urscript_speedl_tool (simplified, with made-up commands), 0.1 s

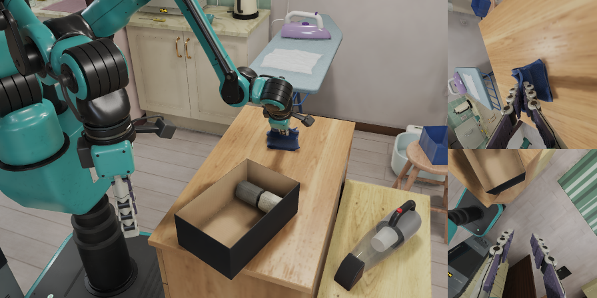R -171 459 476, 0 100 0, 22 0 -97, 39. L 161 657 1037, 20 77 60, -25 63 -73, 5. Camera 715, -2 57 82, 100 4 0

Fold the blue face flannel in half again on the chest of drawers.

right: speedl(in_tool([-0.002, -0.002, 0.000, 0.00, 0.00, 0.00]), a=5)
right: rq_move(169)
left: speedl(in_tool([-0.016, -0.129, 0.011, -0.70, -0.03, -0.09]), a=5)
left: rq_move(255)
